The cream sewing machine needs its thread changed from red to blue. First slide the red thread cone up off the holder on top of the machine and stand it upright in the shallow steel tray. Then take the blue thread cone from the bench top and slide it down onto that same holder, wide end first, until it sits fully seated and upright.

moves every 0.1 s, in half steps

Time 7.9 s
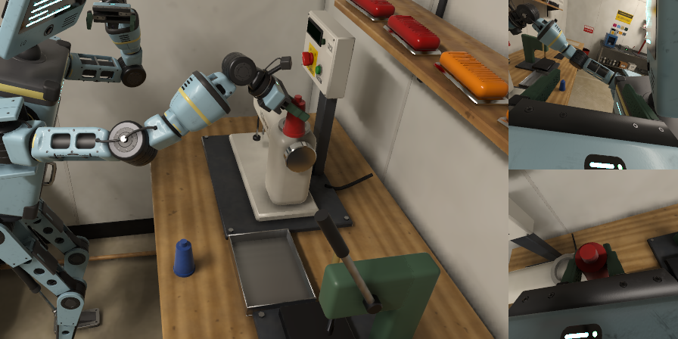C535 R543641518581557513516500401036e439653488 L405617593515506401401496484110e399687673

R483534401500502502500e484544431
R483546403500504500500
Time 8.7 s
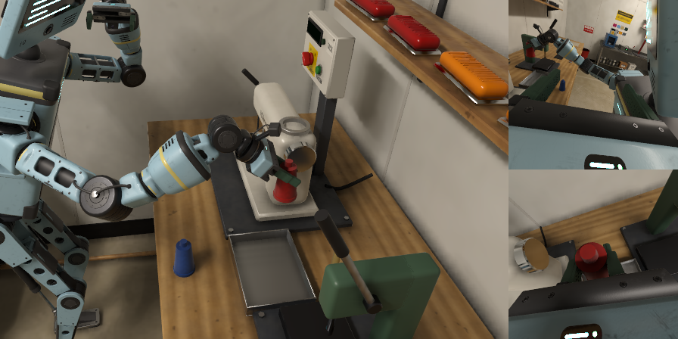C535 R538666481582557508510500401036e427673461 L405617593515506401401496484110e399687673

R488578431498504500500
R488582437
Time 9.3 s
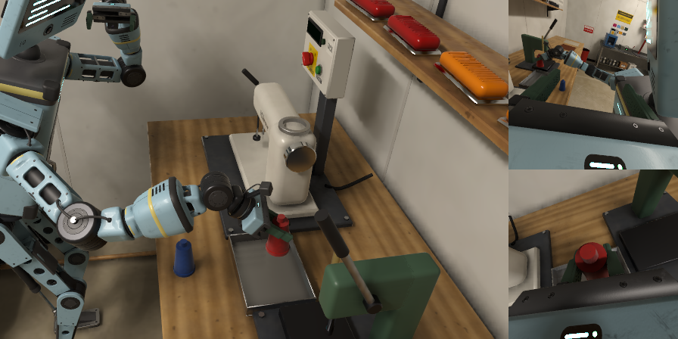C535 R535694462582557506507500400036e416684450 L405617593515506401401496484110e399687673

R497594486
R500594496
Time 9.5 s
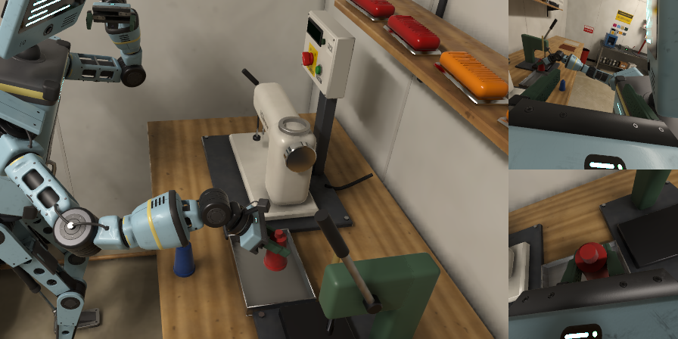C535 R535704461582557506507500400036e414688449 L405617593515506401401496484110e399687673

R498590500
R498578500
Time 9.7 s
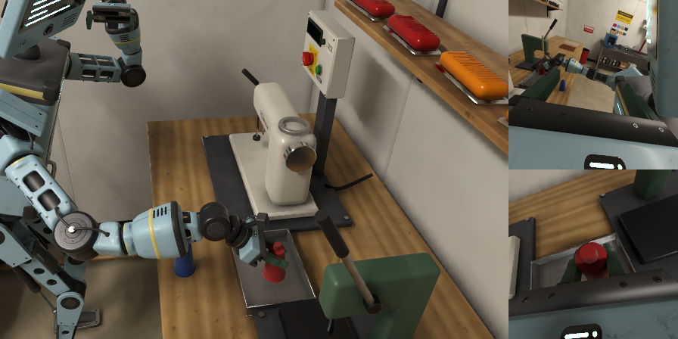C535 R535714461582557506507500400036e413691450 L405617593515506401401496484110e399687673

R498560500
R500540500
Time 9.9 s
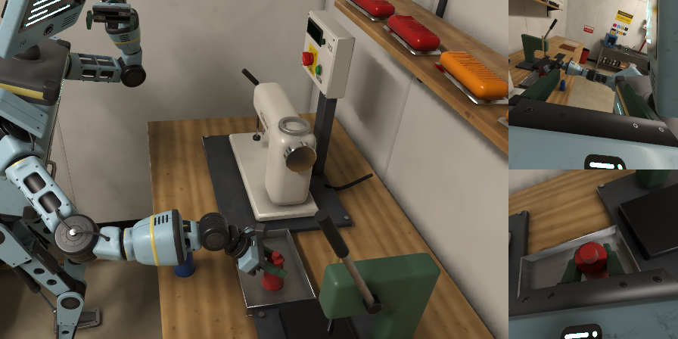C535 R535721461582557506507500400036e412694451 L405617593515506401401496484110e399687673

R500520500
hold
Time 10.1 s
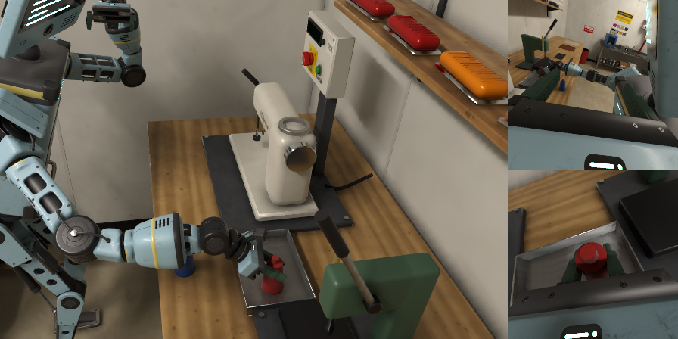C535 R535724461582557506507500400036e412695451 L405617593515506401401496484110e399687673

hold
hold
hold
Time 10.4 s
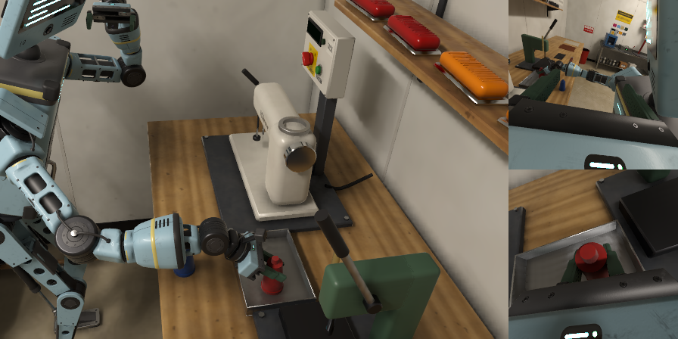C535 R535724461582557506507500400036e412695451 L405617593515506401401496484110e399687673

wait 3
R500502502
R500506502
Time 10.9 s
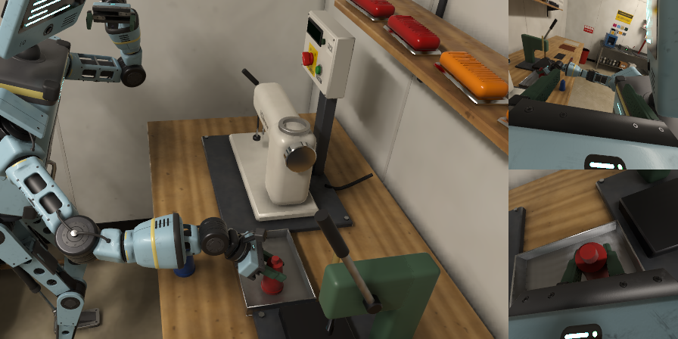C535 R535724461582557506507500400036e412695452 L405617593515506401401496484110e399687673

R500510500
R500510500
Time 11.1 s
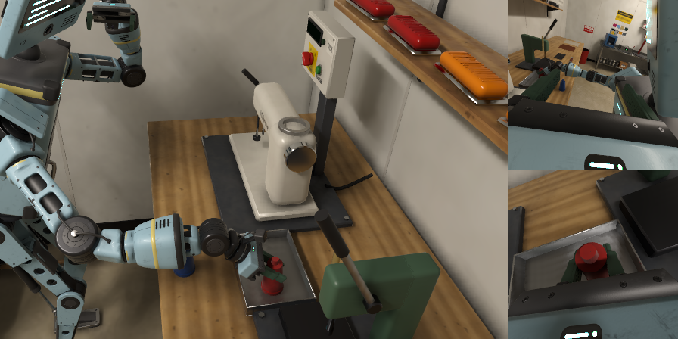C535 R535725461582557506507500400036e412695452 L405617593515506401401496484110e399687673

R498512500
R500500500
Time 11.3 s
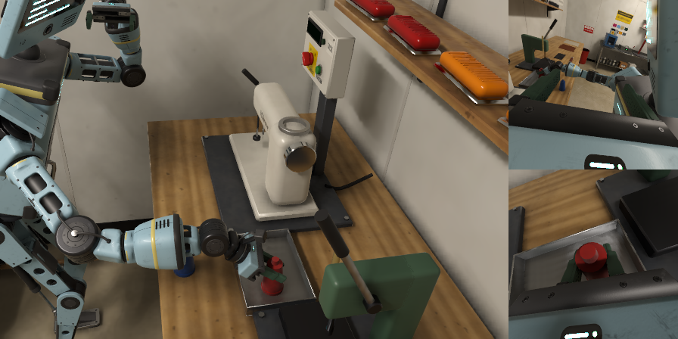C535 R535725461582557506507500400036e412695452 L405617593515506401401496484110e399687673

hold
hold
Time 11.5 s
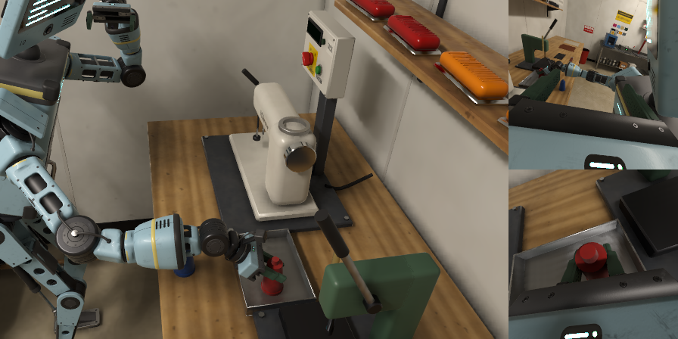C535 R535725461582557506507500400036e412695452 L405618593515506401401496484110e399688673

hold
hold
hold
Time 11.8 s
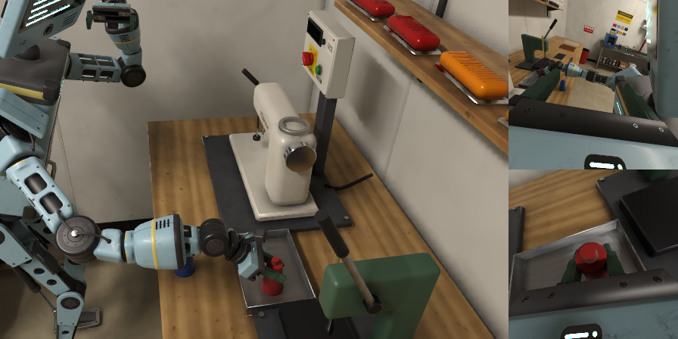C535 R535725461582557506507500400036e412695452 L405617593515506401401496484110e399687673

R500500500500500500540
R498500500500500500540
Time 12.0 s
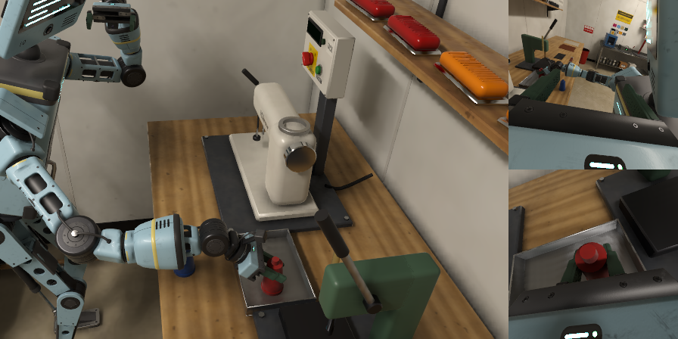C535 R535725461582557506507500400042e412695452 L405617593515506401401496484110e399687673

R498500500500500500540
R500500500500502500531
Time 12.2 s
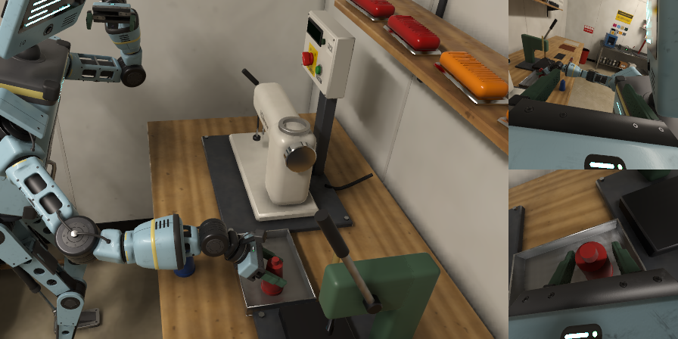C535 R535725461582557506507500400071e412695452 L405617593515506401401496484110e399687673

hold
hold
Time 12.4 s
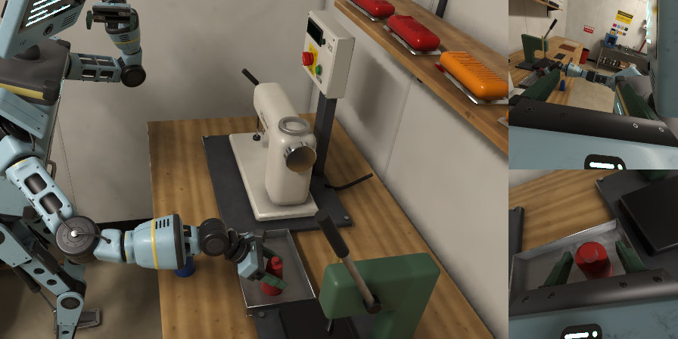C535 R535725461582557505506500400076e412695452 L405617593515506401401496484110e399687673

hold
hold
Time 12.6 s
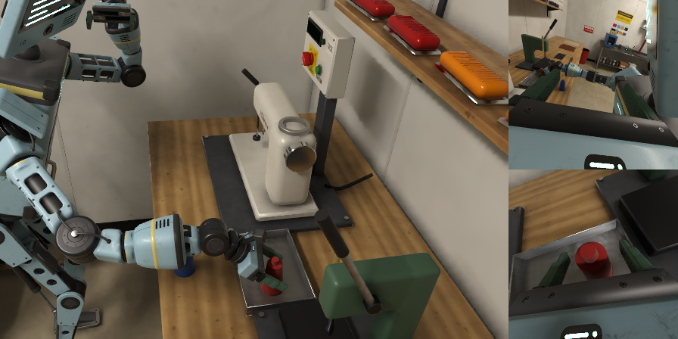C535 R535725461582557505506500400088e412695452 L405617593515506401401496484110e399687673

R498498500
R490492501
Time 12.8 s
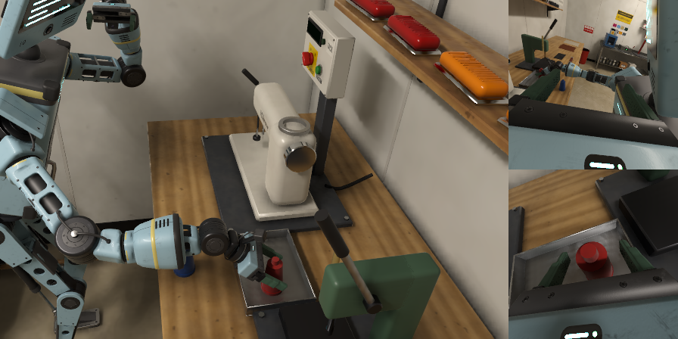C535 R534724461582557505506500400088e412695452 L405617593515506401401496484110e399687673

R478484498
R457470496
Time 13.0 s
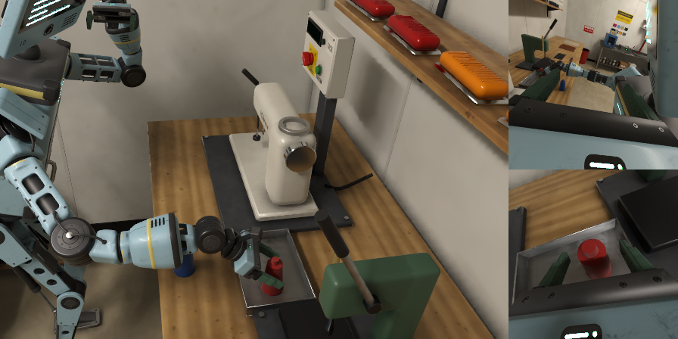C535 R531722461582557505506500400088e410695449 L405617593515506401401496484110e399687673

R440458498
R428450499500498500500
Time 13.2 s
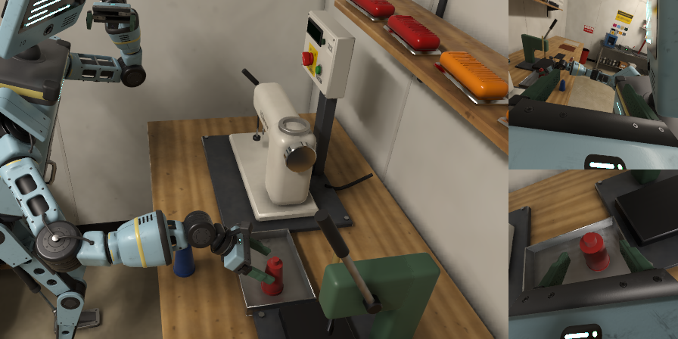C535 R524717460582557505506500400088e405693444 L405617593515506401401496484110e399687673

R422450499500496502500
R414452504500494502500
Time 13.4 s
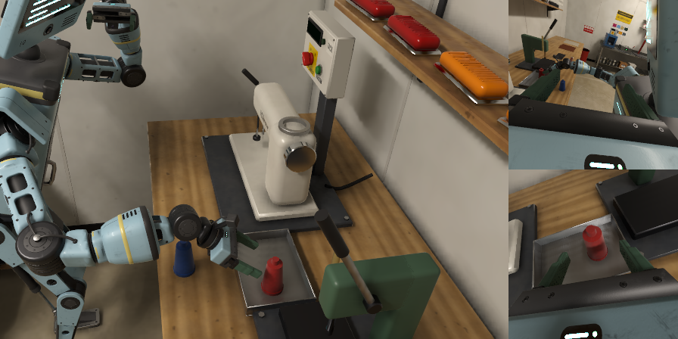C535 R515712460582557506507500400088e398688437 L405617593515506401401496484110e399687673

R407460511500490504500
R399468517501484506500
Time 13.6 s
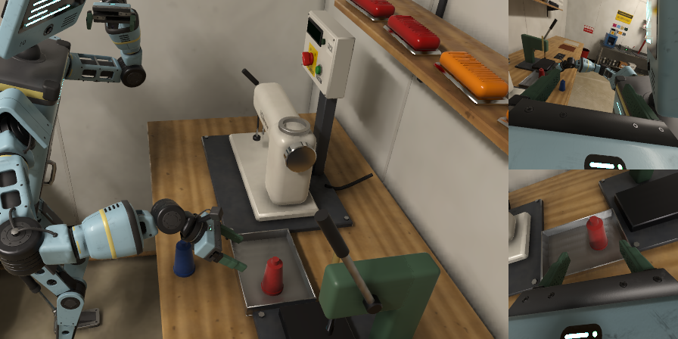C535 R508709461581558508510500400088e390680431 L405617593515506401401496485110e399687673

R396476522499478506500
R396486526499476506500
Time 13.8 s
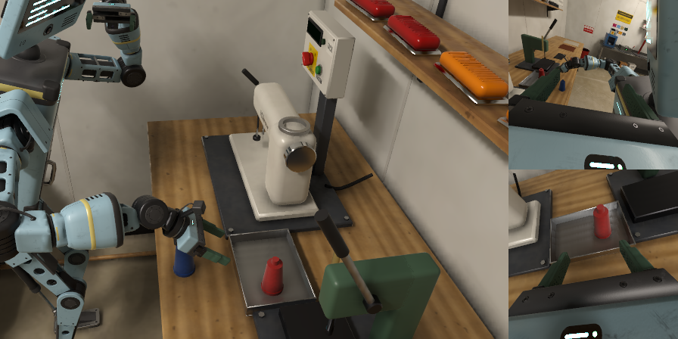C535 R494706463579560515519499402088e382666426 L405617593515506401401496485110e399687673

R392494526499478508500e440342498
R392502524501478508500
